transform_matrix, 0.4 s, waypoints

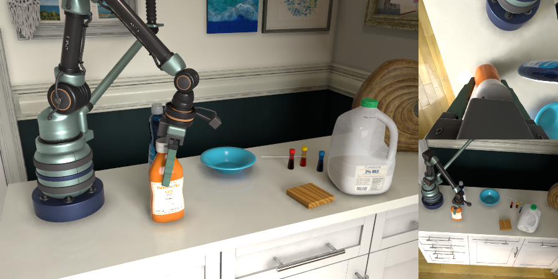R 267 57 119, -22 -5 -97, -43 90 5, 58. Camera 706 -647 522, -40 85 -36, 91 42 0
matrix: -0.876 -0.430 -0.218 0.267 -0.431 0.901 -0.047 0.057 0.217 0.053 -0.975 0.119; gripper: 0.058

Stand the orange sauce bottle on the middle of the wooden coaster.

matrix: -0.872 -0.440 -0.213 0.268 -0.441 0.896 -0.045 0.056 0.211 0.055 -0.976 0.119; gripper: 0.053
